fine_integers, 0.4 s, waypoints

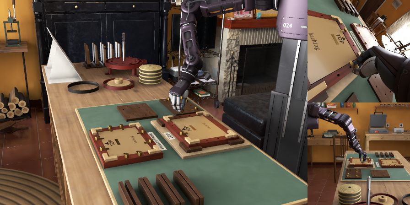R 443 -292 77, 0 0 -100, 100 2 0, 7, tips 12 28 104, 20 47 106, 5 47 105, -8 35 50, -18 34 45. Base. Camera 1423 482 568, -68 -64 -35, -69 72 2
44315,-29154,7738,22019,22364,53,694,1248,2751,10441,1997,4742,10559,529,4669,10523,-820,3450,4965,-1757,3413,4499,0,0,0

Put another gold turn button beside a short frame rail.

44751,-28660,7313,21533,22857,23,0,1384,3564,10189,1896,4260,10379,494,4403,10340,-834,3471,4952,-1736,3412,4442,10,-13,1
